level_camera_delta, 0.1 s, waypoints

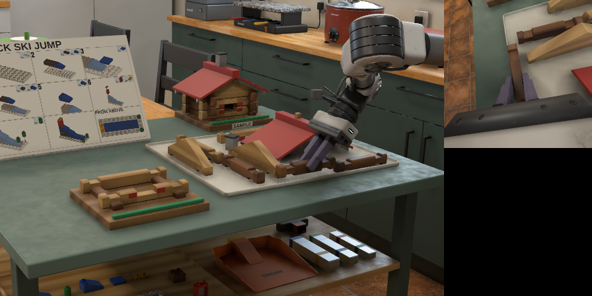R 207 502 1598, -57 75 -32, -50 -1 86, 21. Base. Camera 545, 1 28 96, 100 -2 0

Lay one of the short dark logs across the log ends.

R489470496499500500479 B500501499
